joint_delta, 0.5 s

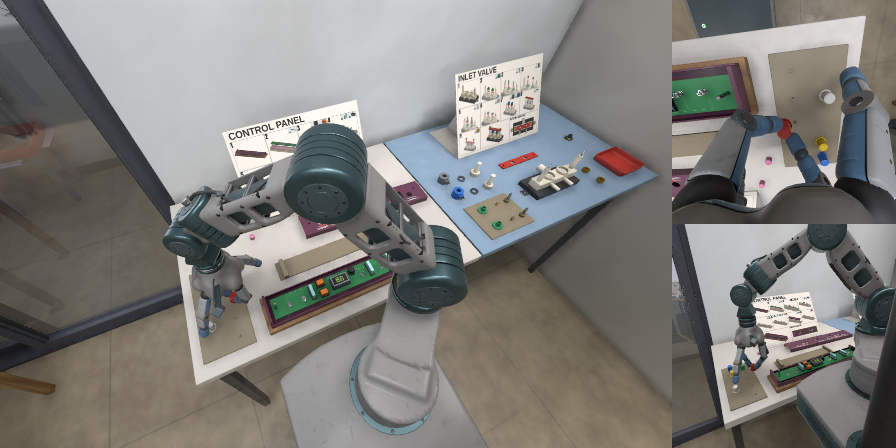R joints 44 -105 33 97 0 49 21, 382 251 88, 0 0 -100, 76 65 1, 14, tips 0 -16 157, 100 0 155, 0 17 157, -101 0 154. Torso joints 597. Base. Head -23 52. Camera 9 134 762, 56 -24 -79, -39 -92 0

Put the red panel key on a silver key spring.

R650424379679499447427486t500507496i498500501m500489494r503500502 T497 B500500500 E501500
